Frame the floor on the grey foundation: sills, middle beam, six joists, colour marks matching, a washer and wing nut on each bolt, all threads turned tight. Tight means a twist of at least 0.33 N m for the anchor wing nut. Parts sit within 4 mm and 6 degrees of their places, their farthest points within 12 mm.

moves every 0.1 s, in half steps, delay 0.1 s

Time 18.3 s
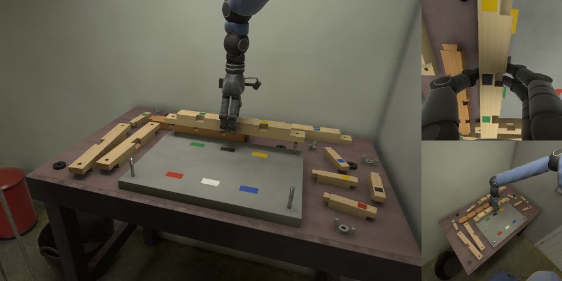C527 R521597479500600500470500405039t500469676i515531677m485531677e557452395

R499528499
R497532500
R496534499
R496530499
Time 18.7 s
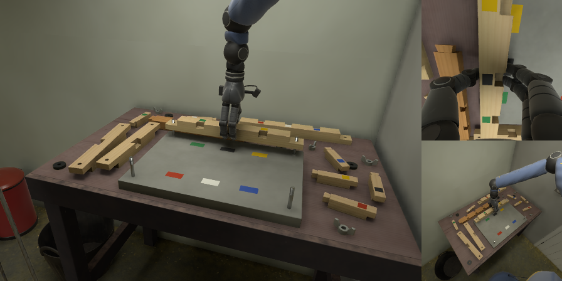C527 R521604479500600500470500404039t500469676i515531677m485531677e556455396

R497522500e492516512
R500518500e492512512
R499510501
R499508501
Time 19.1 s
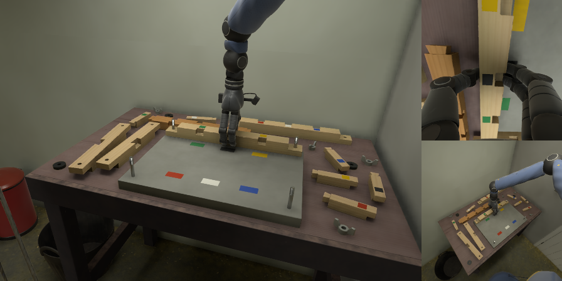C527 R521610479500600500470500404039t500469676i515531677m485531677e555459398

hold
R497500500t500527490i500477493m500476492
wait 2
Rt500514496i500488497m500488497
Rt500499500i500499500m500499500
R497498500t500498500i500501500m500501500
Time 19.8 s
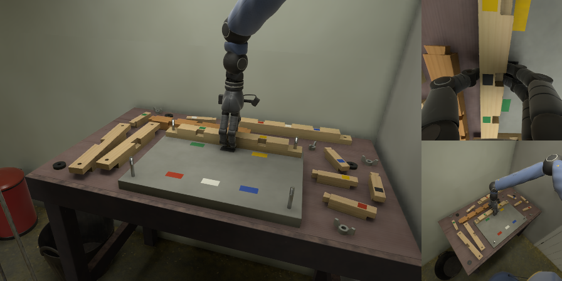C527 R521611479500600500470500405040t500470676i515532677m485532677e554459399

Rt500499500
R497488500t500499500i500501500m500501500
R499474499t500497500i500502500m500502500
R499448499t500490500i500508500m500508500
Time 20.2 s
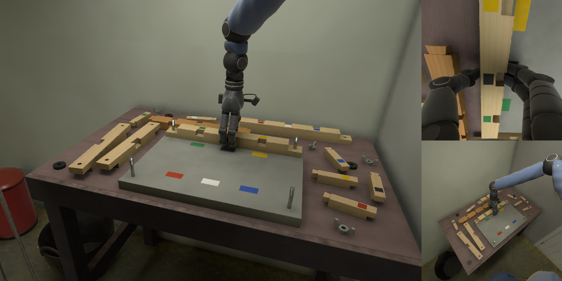C527 R521610480501600500470500404045t500468676i515535678m485535678e554459399

R501424501t500490501i500509500m500509500
R513408509503500500500i500506500m500505500
R528406520i500502500e509452484
R554426536504500498500m500499500
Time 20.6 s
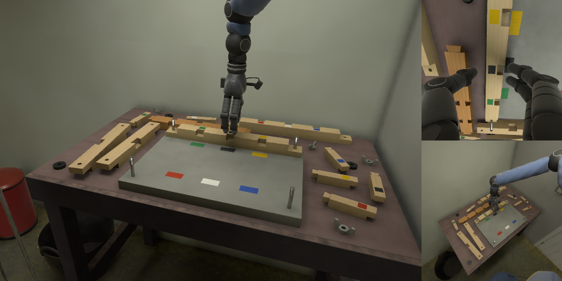C527 R523595481501600502470502405062t500458676i515542678m485543678e557452394

R572454555507498498500
R583482560508498497500
R586490563511498497500
R586496563511498497500
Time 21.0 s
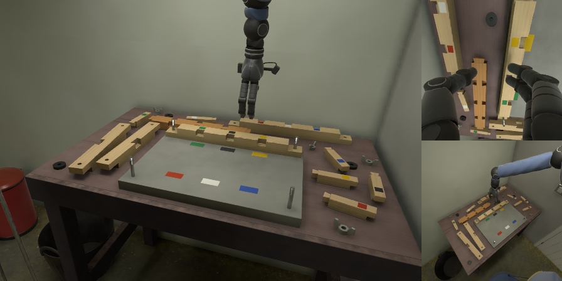C527 R539587493501600507472507404062t500457677i515542678m485542678e558447393

R586498560513498495500e489514517
R582500559513498495500e487512523
R579504556511498494500e483522528
R574510555510498495500e481532532
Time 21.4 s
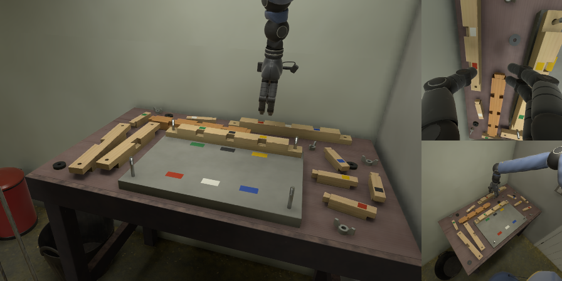C527 R557587506503599514473514405062t500457677i515542678m485542678e556449396

R567526548508500497500e479544535
R561528546510500498500e480548533
R550540538508498497500e479564529
R536546523507500495500e482568522
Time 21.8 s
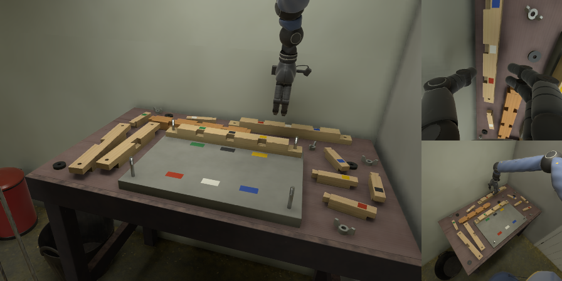C527 R572593516504598519474519405062t500457677i515542678m485542678e552455402

R519548512e480560522
R506534505
R500522500
hold
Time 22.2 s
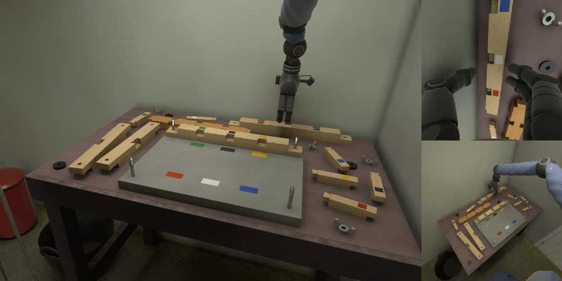C527 R576602519505598521474522406062t500457677i515542678m485542678e549464405

R497500497
hold
hold
R499506499
R497518497503500500500
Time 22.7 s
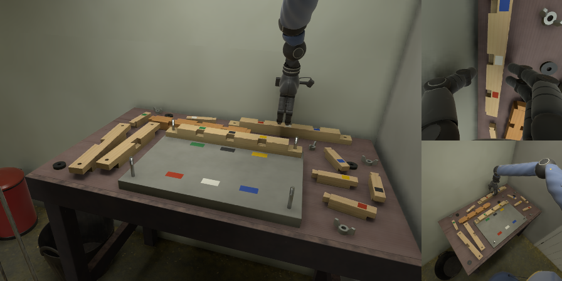C527 R576603519506598521474522406062t500457677i515542678m485542678e549466405

R497532497
R497540497
R496542499
R497540497t500504500i500496500m500496500
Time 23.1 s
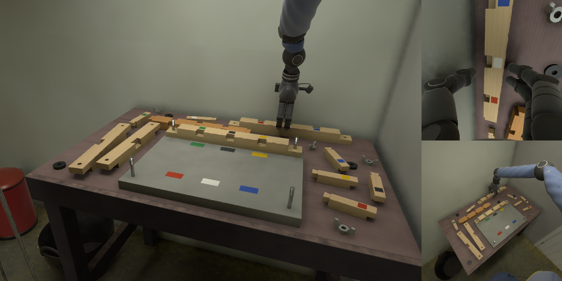C527 R576609519505597522474523406062t500457677i515542678m485542678e548470406

R496528499t500512500i500488500m500488500
R497516497t500512500
R498506496t500512500i500489500m500488500
Rt500501500i500501500m500500501
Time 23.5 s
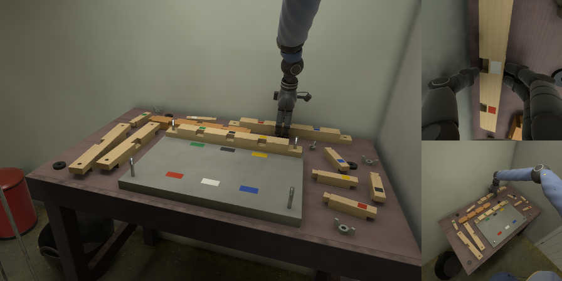C527 R576616519506597522474523406045t500466677i515534678m485534678e546475408

Rt500511496i500493498m500493498
Rt500523492i500485496m500484495
R499496499t500531487i500478493m500477492
R497486497t500530488
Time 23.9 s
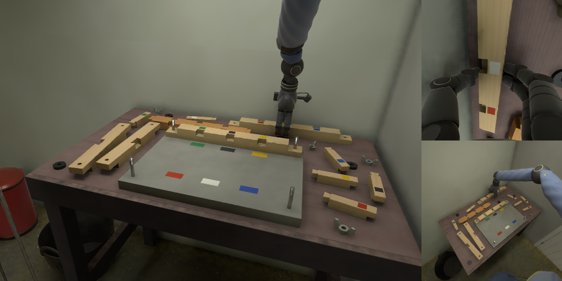C527 R576616519505597522474523406042t500468676i515532677m485532678e546475408

R497470497i500477494m500476493
R494442495i500477493
R491416489
R481396474
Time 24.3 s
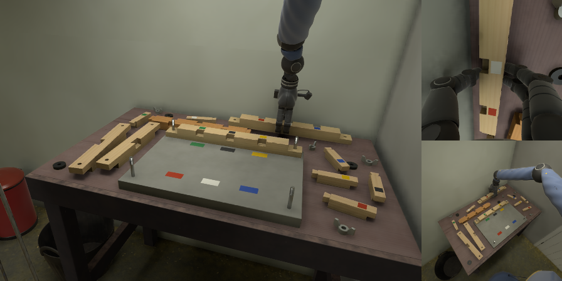C527 R576612519506597522474523406041t500470676i515533678m485533678e548472406

R469394457e537432458
R455408440
R445428427497500500500
R437448418
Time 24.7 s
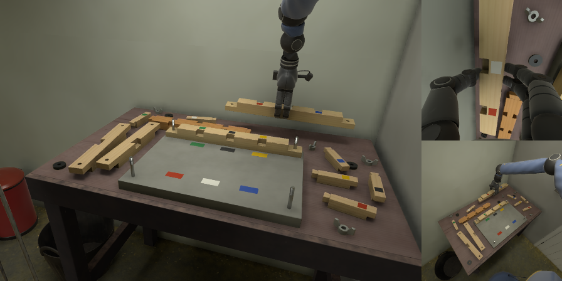C527 R570593511506597523474524406041t500470675i515533678m485533678e557457394

R433464413
R431480406497500500500
R428488407499500499500e525494444
R428494407e522498447
